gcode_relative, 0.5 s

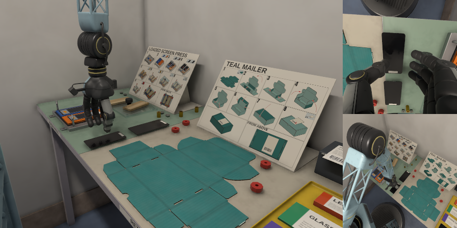R 277 -382 67, 1 0 -100, 93 36 1, 49, tips 0 -37 176, 30 35 178, 0 35 178, -30 35 178. Base. Camera -603 -370 435, 89 -28 -37, -29 -96 1

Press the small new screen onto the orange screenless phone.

G91 G1 X-12.6 Y-3.5 Z-9.7 A0.0 B0.0 C0.0 S50.0
